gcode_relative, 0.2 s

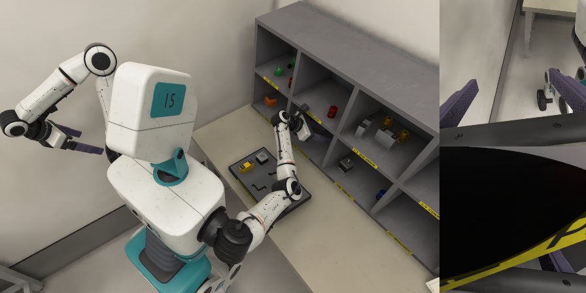R 734 -216 921, 64 -59 -50, -68 -74 0, 68. L -1 401 1101, 53 2 -85, 4 -100 0, 128. Camera -141 -409 1847, 45 44 -78, 65 -76 -5

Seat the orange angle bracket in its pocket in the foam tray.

T1 G91 G1 X16.2 Y-11.5 Z-16.7 A0.0 B0.0 C-3.6 S67.7
